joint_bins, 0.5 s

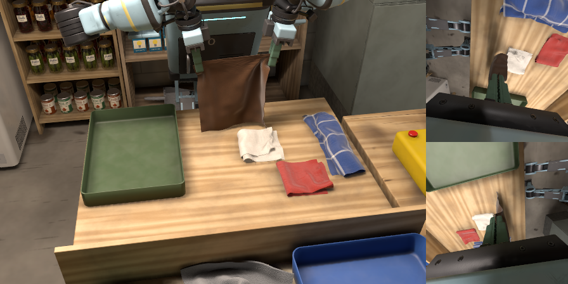R joints 134 33 -75 109 110 -98 -10, 436 -96 230, 0 15 -99, -100 0 0, 2. L joints 149 37 -95 109 120 -85 -18, 437 109 231, -2 -17 -98, 100 0 -2, 2. Torso joints 369. Base. Camera 1527 -199 832, -78 10 -62, 14 99 -1

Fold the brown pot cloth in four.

117 136 121 154 126 142 142 7 118 135 124 154 122 141 143 0 128 128 128 128
